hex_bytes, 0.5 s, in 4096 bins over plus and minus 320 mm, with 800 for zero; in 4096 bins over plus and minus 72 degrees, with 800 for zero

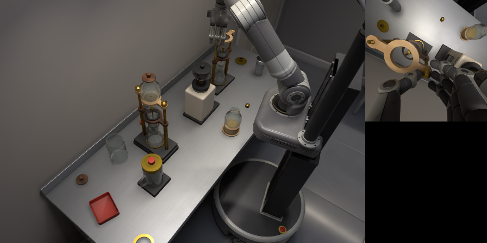R 193 909 1336, 0 100 0, -19 0 -98, 20, tips 0 -22 176, 30 17 177, 0 22 179, -30 16 178. Base. Camera 2064, 1 77 64, 100 -1 0

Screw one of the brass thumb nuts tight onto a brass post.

80480E7E9801800575C828007B88038008307FB80084E80180083E800800800800
